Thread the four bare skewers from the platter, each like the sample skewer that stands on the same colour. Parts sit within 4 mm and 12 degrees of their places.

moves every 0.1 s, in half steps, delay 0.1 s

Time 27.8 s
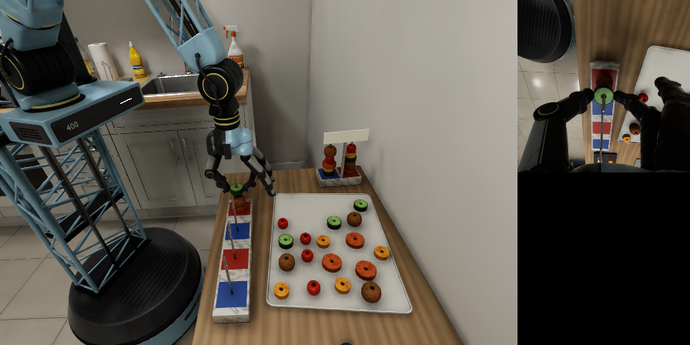C534 R480614391499600500600501500032t500471676i530595676m500526678r470595676e425445404

hold
hold
R501504498t500505499m500491498
R501508498t500502499m500497499
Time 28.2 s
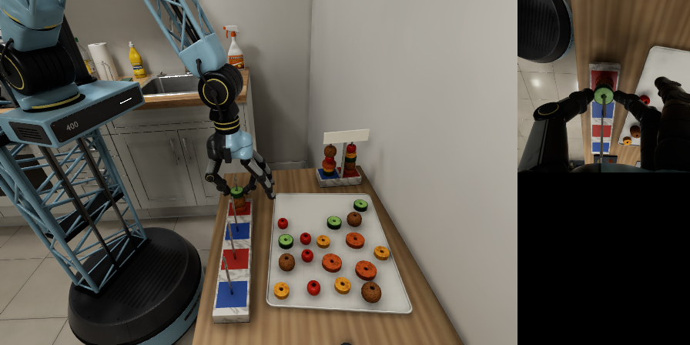C534 R480614391500600500600500501032t500471676i530595676m500526678r470595676e425445404

R500506500t500499500m500501500
hold
Rt500499500
R500494500t500499500m500501500
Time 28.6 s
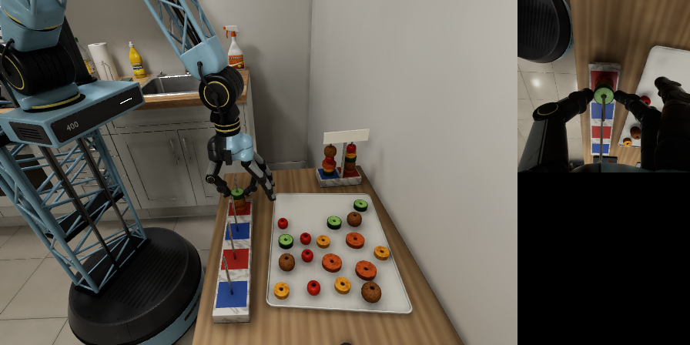C534 R480615391500600500600500501035t500470676i530595676m500528678r470595676e425445404

R500482500t500497500m500503500
R501464498t500493500i500510495m500507500r500510495
R512440486500490500500t500492500i500517491m500507500r500517491
R528426473500480500500i500517490r500520488
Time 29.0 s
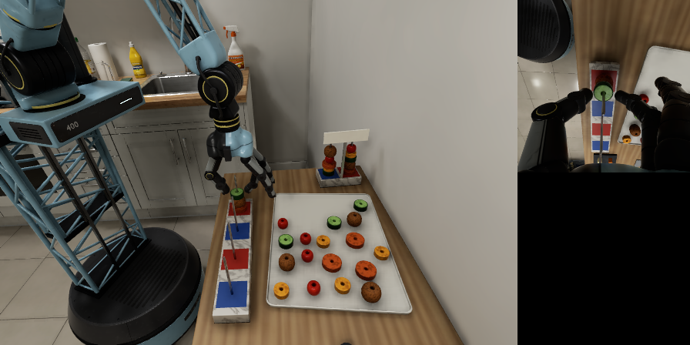C534 R481610391500600500600500501044t500466676i530600674m500533678r470600674e421441405

R549440451502472501500i500516489r500516489
R567468432502468501500i500513490r500512490
R576494421502466501500i500510493r500509493
R579508421500464500500i500506495r500506495
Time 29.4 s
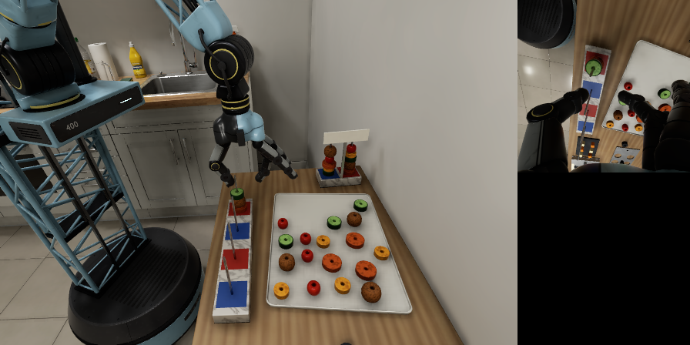C534 R494599377499600500597500526052t500461676i530622659m500536678r470621660e419444396

R577518424498464499500
R577526424499462497500i500501499
R575530423501462498500i500501499
R574534424501464498500
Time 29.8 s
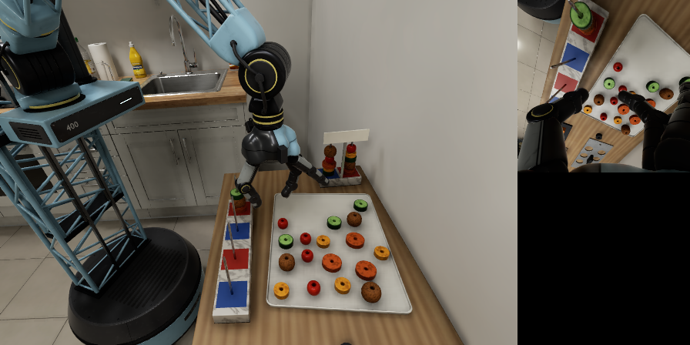C534 R508603363499600501587500549052t500461676i530624657m500536678r470624657e427458383

R575538427498464499500
R574542429497464498500
R571546429499464497500
R570548431499464497500
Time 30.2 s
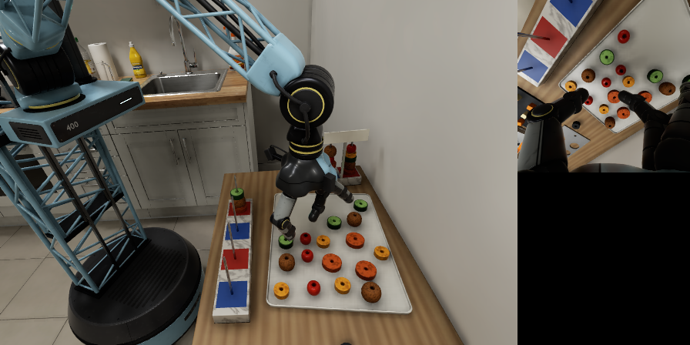C534 R523611347499600500571501570052t500461676i530624657m500536678r470624657e435478373

R567552432499468497500
R561552440498472496500
R545544453497478498500
R530530472498486499500
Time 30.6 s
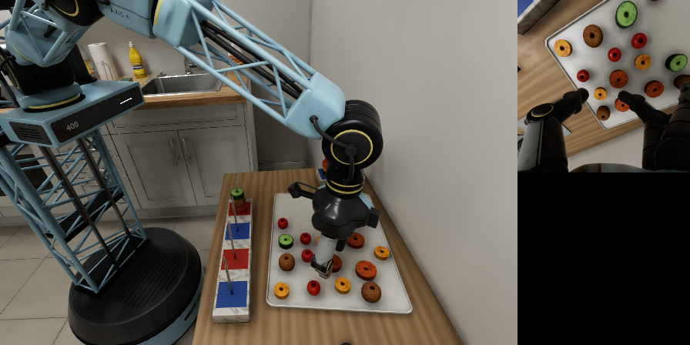C534 R536621333499600501553500585052t500461676i530624657m500536678r470624657e442500367

R515514488
hold
hold
hold
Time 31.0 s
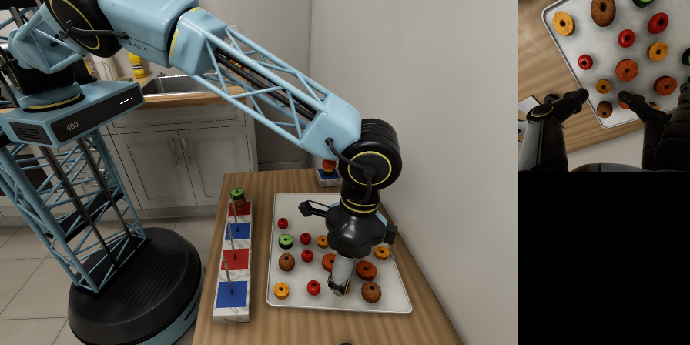C534 R539624330499600501550500587052t500461676i530624657m500536678r470624657e443504367

R500526500t500502500m500498500
R500548500t500505500m500495500
R499550502t500508500m500491500
R500530500t500511500m500489500
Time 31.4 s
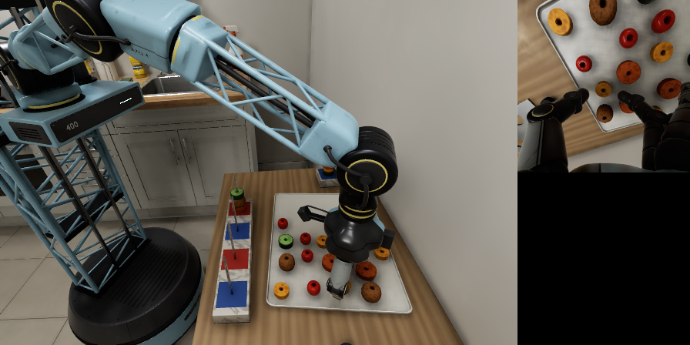C534 R539631330499600501550500587046t500464676i530624657m500533678r470624657e444509367

R500514500t500512500m500489500
R500508500t500501500m500498500
Rt500503499i500498502m500495498r500498502
R499504502t500505498i500494505m500490497r500493506
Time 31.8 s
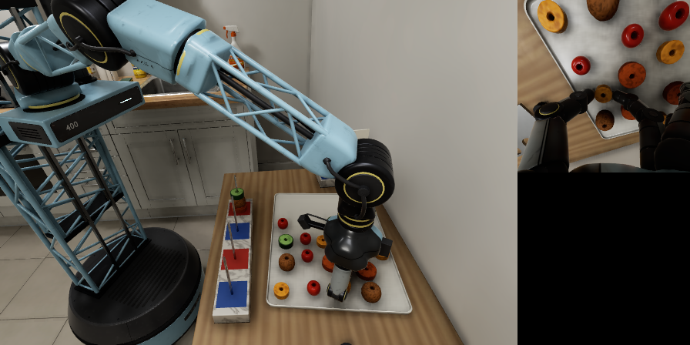C534 R539633330500600500550500587030t500471676i530624657m500525678r470624657e445509367

R495484504500502500500t500507498i500493506m500488497
R491460511501506498500i500492506m500490497r500492506e483458493
R472436527501514498500t500508498i500492506m500490497r500492506e468424491
R453426546500522500500i500492506r500492506e461396501
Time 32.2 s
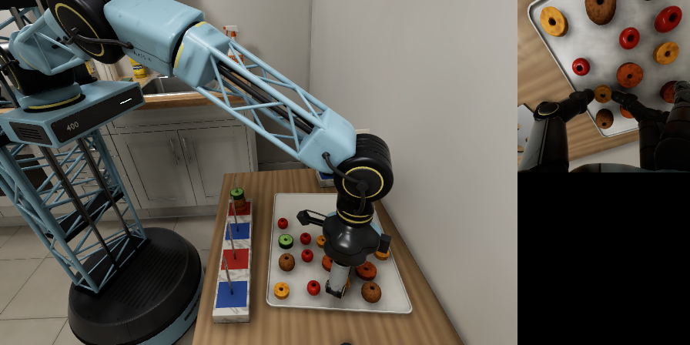C534 R538628332500600500553500585028t500472675i530616664m500523678r470616664e441500366

R440430561500526500500i500492505r500492505
R434436571502530501500i500492505r500492505
R425446573502532501500i500492505r500492505
R424450574502530501500i500492505r500492505
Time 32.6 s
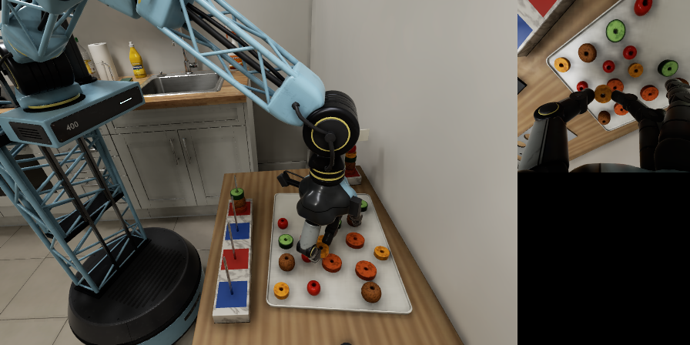C534 R525614345501600499569500573028t500472675i530606670m500523678r470606671e432475372

R425452577502530501500i500491504r500494503
R425456577502532504500
R424460579502532504500i500495502
R424462579501532503500r500497501
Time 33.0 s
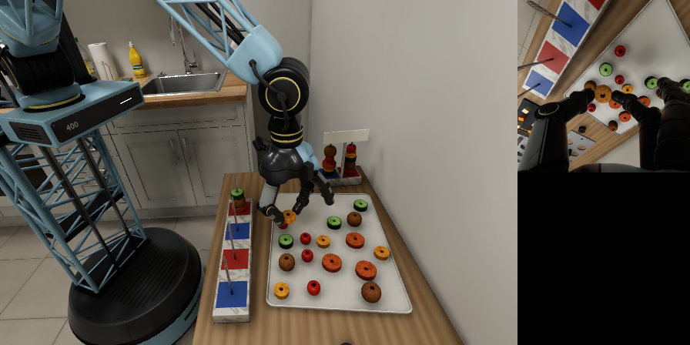C534 R507603364501600500585500552028t500472675i530596675m500523678r470599675e424456383

R422464578502532501500
R422468581502530501500r500497501
R422472578501528503500
R424474579501526503500
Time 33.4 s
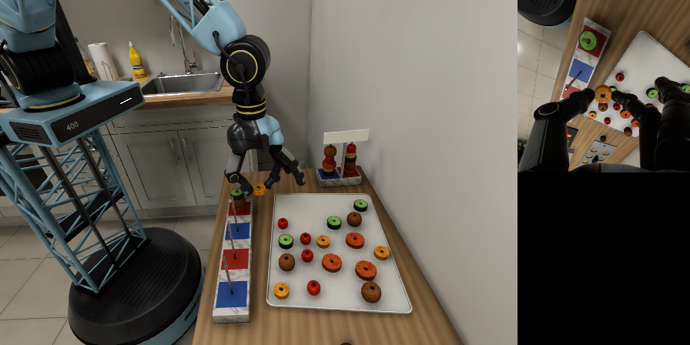C534 R493597379501600499594499535028t500472675i530595676m500523678r470595676e415441396

R438480564503520502500
R456488545503514502500
R477498523
hold
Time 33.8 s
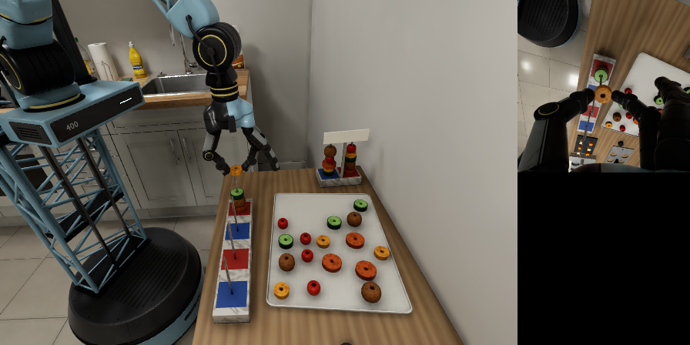C534 R481594391501600500598499522028t500472675i530595676m500523678r470595676e410434403

hold
hold
R500502500
R500508500500502500500
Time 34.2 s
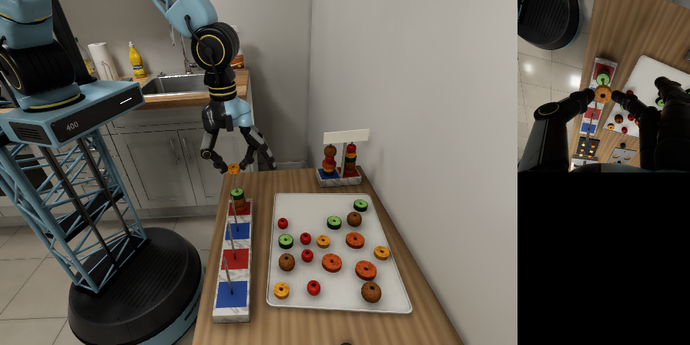C534 R481594391500600501598500522028t500472675i530595676m500523678r470595676e410434403

R500518500
R500528500
R500542500
R498554499
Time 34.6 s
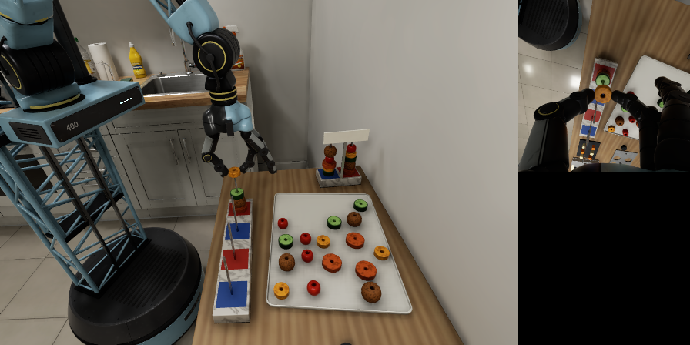C534 R481599391500600501598500521028t500472675i530595676m500523678r470595676e414437402

R498556499
R500546500
R500526500
hold
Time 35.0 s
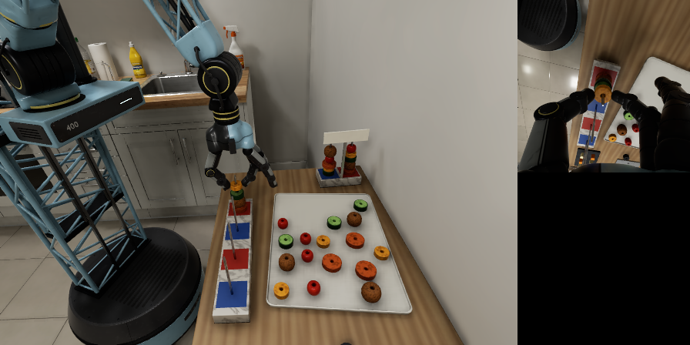C534 R481609391500600501598500521028t500472675i530595676m500523678r470595676e420443400

hold
hold
hold
R500504500t500506499m500492498
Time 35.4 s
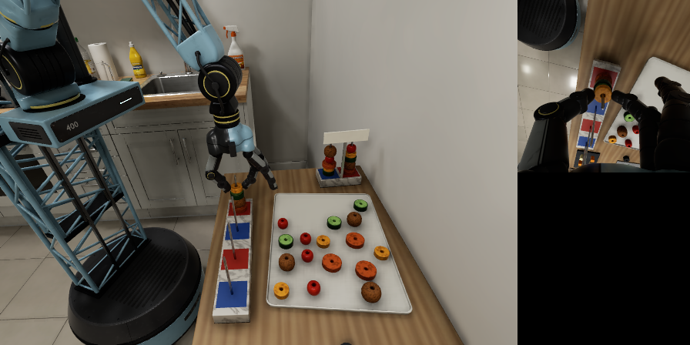C534 R481610391500600501598500521028t500472675i530595676m500523678r470595676e420443400

R500506500t500502499m500497499
R500506500t500499500m500501500
hold
Rt500499500
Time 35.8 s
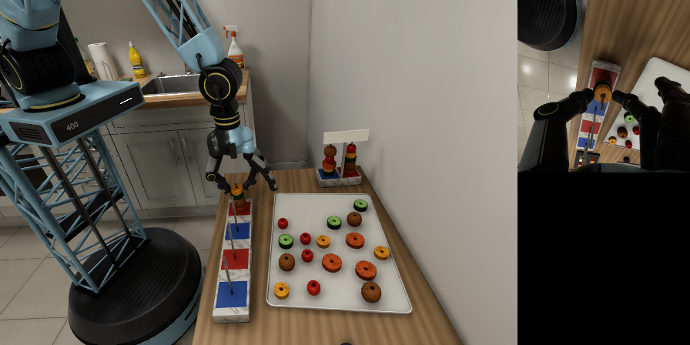C534 R481611391500600501598500521031t500471676i530595676m500525678r470595676e421443400

R500494500t500499500m500501500
R500480500500502500500t500497500m500503500
R503464495500506500500t500493500i500510495m500508500r500510495
R518446473500516500500t500493500i500517491m500508500r500517491
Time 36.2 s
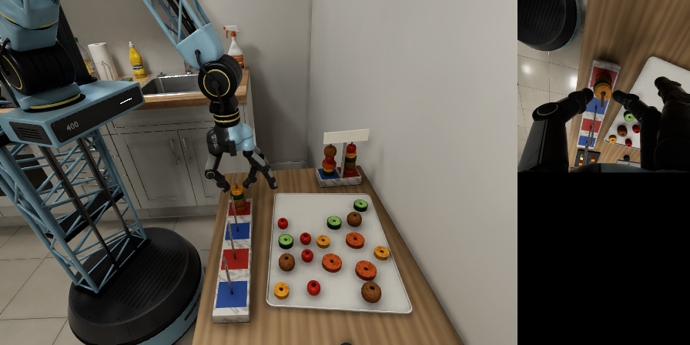C534 R481607391500600500598500519037t500468676i530597675m500528678r470597675e418441400

R536436449500526500500i500517490m500506500r500517490
R550450428500532500500t500498500i500516489r500516489
R559474414500532500500i500513490r500514490
R566498407500534500500i500510493m500501500r500510492
